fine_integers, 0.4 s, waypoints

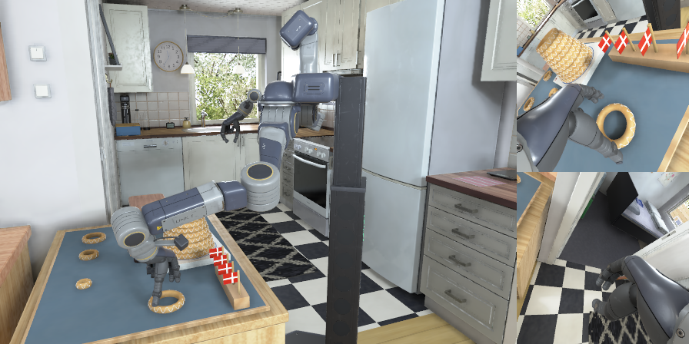R 458 -385 291, 1 0 -100, 98 20 1, 23, tips 15 28 124, 24 66 125, 6 65 125, -10 40 66, -22 39 60. L 290 552 52, 0 -1 -100, -10 100 -1, 96, tips 15 11 123, 24 -104 125, 6 -104 125, -10 -40 66, -22 -39 59. Base. Camera -175 1310 547, 27 -94 -22, -96 -28 -1
45769,-38472,29078,19786,24341,61,2296,1483,2773,12440,2366,6591,12493,638,6547,12500,-973,3992,6572,-2157,3868,5950,29020,55247,5222,-1534,31352,-105,9600,1507,1052,12324,2382,-10353,12471,639,-10404,12521,-971,-3985,6584,-2154,-3944,5930,0,0,0

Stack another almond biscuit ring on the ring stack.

45757,-38481,29077,19788,24344,67,2277,1468,2781,12439,2364,6596,12492,635,6553,12498,-979,4010,6514,-2137,3862,5951,28940,55248,2630,-1558,31352,-51,9600,1552,1078,12395,2387,-10359,12469,633,-10443,12517,-975,-3984,6595,-2128,-3937,5872,-4,5,-1
